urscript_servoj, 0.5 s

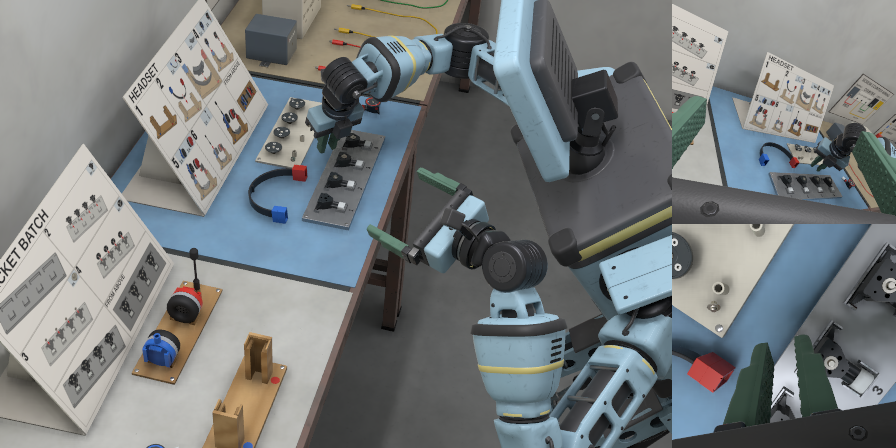R joints 117 66 -78 101 -110 98 96, 543 -450 61, 13 -27 -96, -89 -45 1, 18. L joints 97 48 -17 135 -108 63 49, 479 149 393, 67 -74 -7, -67 -64 36, 110. Torso joints 267. Base. Camera 684 1286 1350, -7 -75 -66, -100 7 3
servoj([2.0469, 1.1537, -1.3572, 1.7691, -1.9120, 1.7036, 1.6718]) # right
rq_move(214) # right
servoj([1.7002, 0.8388, -0.2881, 2.3545, -1.8775, 1.0918, 0.8586]) # left
rq_move(0) # left
set_torso([0.267])
set_base([0.000, 0.000, 0.0000])

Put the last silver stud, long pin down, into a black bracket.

servoj([2.1237, 0.8626, -1.6268, 1.6421, -2.3381, 1.8889, 2.0408]) # right
servoj([1.7125, 0.8371, -0.2885, 2.3520, -1.8736, 1.0971, 0.8613]) # left
set_torso([0.264])
set_base([0.000, 0.000, -0.0001])
